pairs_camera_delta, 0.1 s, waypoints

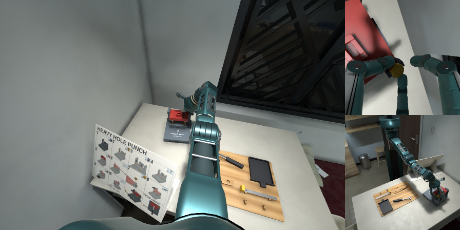R 111 -42 862, 2 18 98, 89 -46 6, 32, tips 0 -25 152, 21 12 152, -21 12 152. Base. Head 34 46. Camera 742, 0 -70 -71

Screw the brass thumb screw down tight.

position x=+0 y=+0 z=+1 rotation rx=-0.4 ry=+0.7 rz=+0.7 grip=-11 thumb thumb_x=+0 thumb_y=+9 thumb_z=+0 index index_x=-5 index_y=-3 index_z=+0 middle middle_x=+4 middle_y=-2 middle_z=+0 | base forward=+0 left=+0 turn_left=+0.0 | head pan=-0.3 tilt=+0.0
